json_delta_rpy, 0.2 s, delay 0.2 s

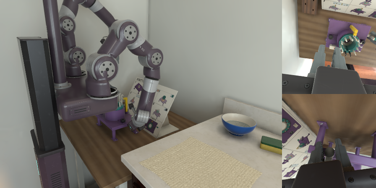R 299 -39 68, 24 72 -66, -94 -1 -35, 27. L 334 234 401, 1 0 -100, 0 -100 0, 19. Base. Camera -225 -872 599, 54 78 -32, 83 -56 1

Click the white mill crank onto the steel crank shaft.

{"right": {"position": {"x": -2.6, "y": -8.6, "z": 8.0}}, "left": {"position": {"x": 0.2, "y": 0.5, "z": -0.2}}}
